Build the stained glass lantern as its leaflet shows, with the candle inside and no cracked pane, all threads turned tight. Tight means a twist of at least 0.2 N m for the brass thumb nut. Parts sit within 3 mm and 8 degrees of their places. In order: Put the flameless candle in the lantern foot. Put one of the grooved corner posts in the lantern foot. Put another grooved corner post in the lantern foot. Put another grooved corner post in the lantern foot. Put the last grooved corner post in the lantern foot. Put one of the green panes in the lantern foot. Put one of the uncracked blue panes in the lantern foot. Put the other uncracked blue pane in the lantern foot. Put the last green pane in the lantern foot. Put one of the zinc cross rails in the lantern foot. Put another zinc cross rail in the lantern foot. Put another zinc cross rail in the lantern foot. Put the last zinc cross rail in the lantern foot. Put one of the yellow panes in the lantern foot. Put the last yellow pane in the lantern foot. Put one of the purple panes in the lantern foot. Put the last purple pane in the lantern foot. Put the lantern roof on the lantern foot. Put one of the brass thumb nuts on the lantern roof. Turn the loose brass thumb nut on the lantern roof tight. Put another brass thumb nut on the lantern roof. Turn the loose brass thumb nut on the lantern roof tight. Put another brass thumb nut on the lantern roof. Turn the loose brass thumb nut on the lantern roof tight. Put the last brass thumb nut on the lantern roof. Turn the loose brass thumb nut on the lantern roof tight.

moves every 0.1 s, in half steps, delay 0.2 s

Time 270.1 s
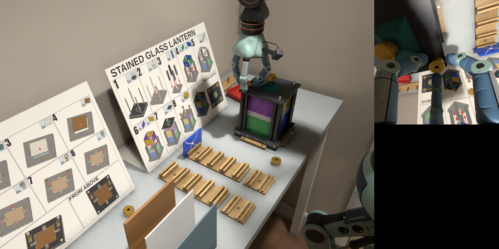C536 R538611451500600500403500478033t500476647i521512647m479512646e601500417

R500500500500384500500
R500500500501384499500
R500500500501384499500
R500500500500386500500
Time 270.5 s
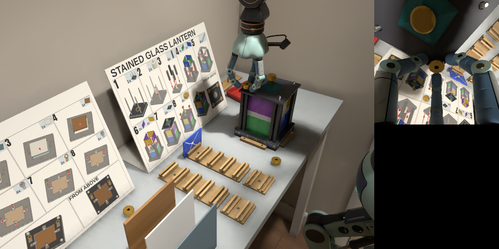C536 R538611451500600500455499411033t500476647i521512647m479512646e601500417

R500500500500386500500
R500500500500390500500t500506500i495497500m504498500
R500500500500420500500
R500500500500456500500t500506500
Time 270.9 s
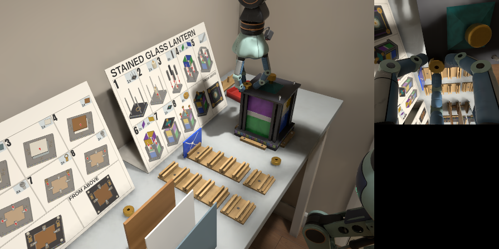C536 R538611451500600500539500408033t500476647i521512647m479512646e601500417

R500500500500480500500i495497499m504498500
R500500500500494500500t500500499i499499499m504498500
Rt500503499i498498499m501499500
Rt500508497i492495496m507496497
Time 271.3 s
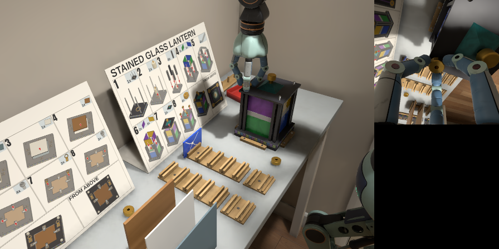C536 R538611451500600500573500432024t500480647i517510647m482510647e601500417

R500500500500508500500t500513495i486492493m512493493
R500500500500548500500i486492493
R500498500500592500500i487492493
R500498500500610500500i486492493m512492494
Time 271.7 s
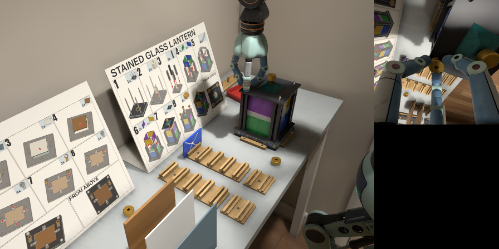C536 R538611451500600500572500431022t500482647i516510647m483510647e601500417

R500498500500614500500t500513494i484491491m513491492
R499498499500616500500t500514493i483490490m515490491
R499498499500614500500t500515493i482489490m516490491
R500498500500616500500
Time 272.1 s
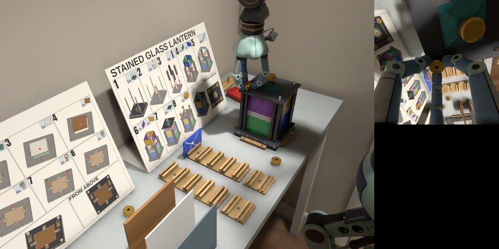C536 R538611451500600500503500400021t500482647i516509647m484510646e601500417

R500498500501614501500i482490490
R500498500501616501500
R500498500500614500500
R500498500499614501500
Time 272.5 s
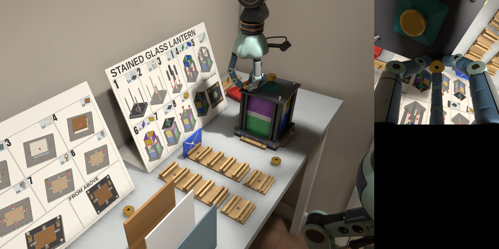C536 R538611451500600500426500433021t500482647i516509646m484510646e601500417

R500498500499614501500
R500498500500614500500
R499498501500612500500
R500498500501616501500
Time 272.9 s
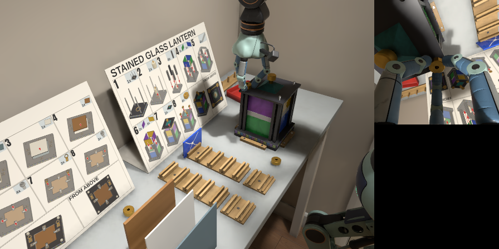C536 R538611451500600500401500515021t500482647i516509646m484510646e601500417

R500498500501616501500
R500498500500614500500
R500498500500616500500
R500498500500614500500
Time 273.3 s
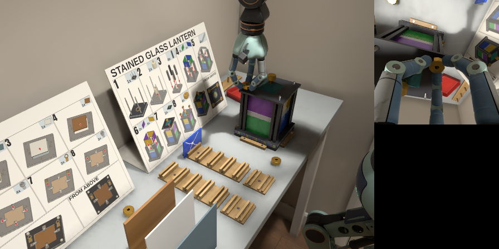C536 R538611451500600500447500585021t500482647i516509646m484510646e601500416

R500498500500612500500
R500498500500612500500m515489491
R500498500501616501500
R500498500501614501500
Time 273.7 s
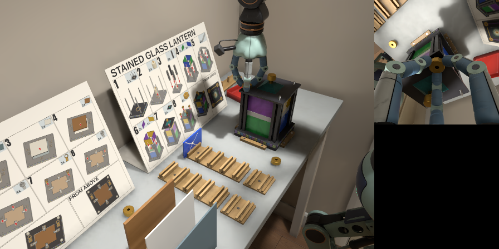C536 R538611451500600500531500595021t500482647i516509646m484510646e601500417

R500498500500616500500
R500498500500614500500
R500498500500608500500t500511495i486492493m512492493
R501498499500580500500t500504498i495497498m504497498
